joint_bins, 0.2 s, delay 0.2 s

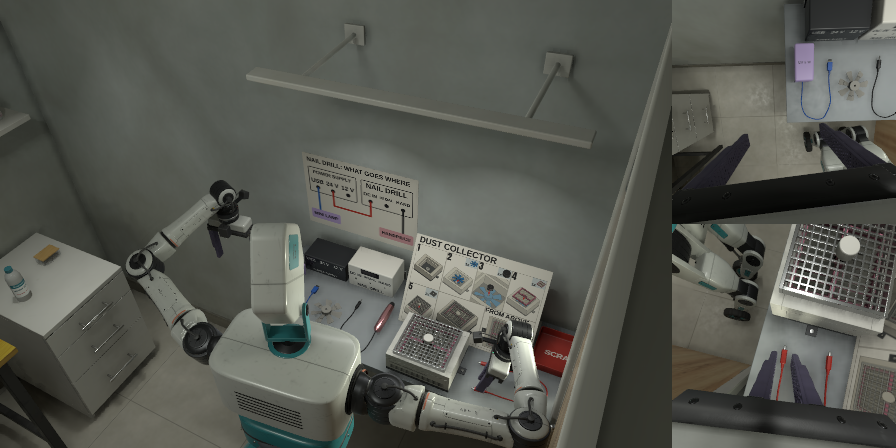R joints 95 90 -102 105 -77 80 103, 363 -425 45, 0 26 -97, 100 0 0, 25. L joints 112 64 -89 94 -78 110 -148, 439 380 238, 0 0 -100, 0 -100 0, 128. Torso joints 306. Base. Camera -658 -490 1494, 69 33 -65, 37 -93 -7

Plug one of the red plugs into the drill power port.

125 127 126 127 127 123 127 51 128 128 128 128 128 128 128 255 128 128 128 128
